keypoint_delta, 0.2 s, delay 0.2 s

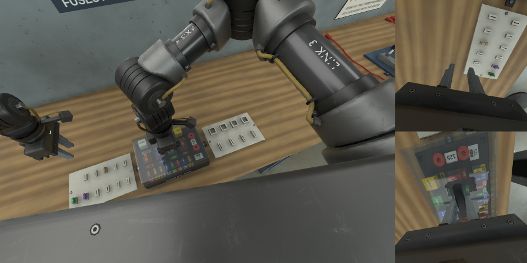R -100 500 217, 0 100 0, 37 0 -93, 20. L -426 485 194, 0 100 0, 35 0 -94, 32. Base. Camera 601, 0 88 48, 100 0 0

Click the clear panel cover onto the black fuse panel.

R499497500493500519509500481 L500500500 B500500500
